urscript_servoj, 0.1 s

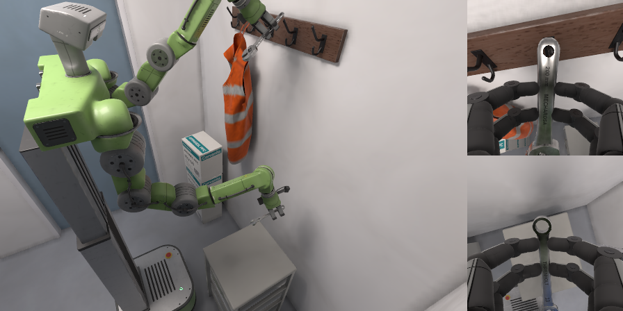R joints 16 -3 54 55 147 105 -125, 598 -346 981, 32 -9 -94, -24 -97 1, 7, tips 18 -13 130, 18 10 130, -18 11 130, -18 -12 131. L joints -34 109 20 15 15 -121 140, 672 -72 1666, 78 1 -63, -12 -98 -15, 16, tips 18 17 130, 18 -15 130, -18 -15 130, -18 16 130. Torso joints 825. Camera 83 -819 1824, 41 67 -62, 87 -50 2
servoj([0.2783, -0.0446, 0.9490, 0.9577, 2.5640, 1.8308, -2.1821]) # right
rq_move(240) # right
set_thumb([0.018, -0.013, 0.130]) # right
set_index([0.018, 0.010, 0.130]) # right
set_middle([-0.018, 0.011, 0.130]) # right
set_ring([-0.018, -0.012, 0.131]) # right
servoj([-0.6002, 1.9055, 0.3472, 0.2664, 0.2580, -2.1094, 2.4395]) # left
rq_move(223) # left
set_thumb([0.018, 0.017, 0.130]) # left
set_index([0.018, -0.015, 0.130]) # left
set_middle([-0.018, -0.015, 0.130]) # left
set_ring([-0.018, 0.016, 0.130]) # left
set_torso([0.825])

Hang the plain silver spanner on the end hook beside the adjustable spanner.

servoj([0.2787, -0.0454, 0.9426, 0.9573, 2.5692, 1.8211, -2.1777]) # right
rq_move(255) # right
set_thumb([0.018, -0.010, 0.128]) # right
set_index([0.018, 0.004, 0.127]) # right
set_middle([-0.018, 0.004, 0.126]) # right
set_ring([-0.018, -0.003, 0.125]) # right
servoj([-0.5957, 1.9601, 0.2747, 0.2537, 0.2669, -2.0900, 2.4032]) # left
rq_move(253) # left
set_thumb([0.018, 0.008, 0.125]) # left
set_index([0.018, 0.001, 0.121]) # left
set_middle([-0.018, 0.003, 0.118]) # left
set_ring([-0.018, -0.002, 0.119]) # left
set_torso([0.829])
